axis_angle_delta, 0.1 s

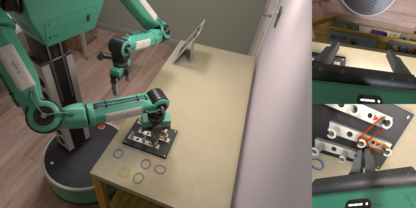R 556 23 846, 0 0 -100, 67 74 0, 6. L 276 109 920, 0 -1 -100, -30 95 -1, 110. Base. Camera 941 -489 1632, -44 58 -68, 77 64 5

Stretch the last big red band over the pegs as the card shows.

right position: 0.0 -0.1 1.9; rotation: 0.59 0.65 0.48 0.2; gripper: 0.8
left position: 0.0 0.0 0.0
base: 0.0 0.0 0.0
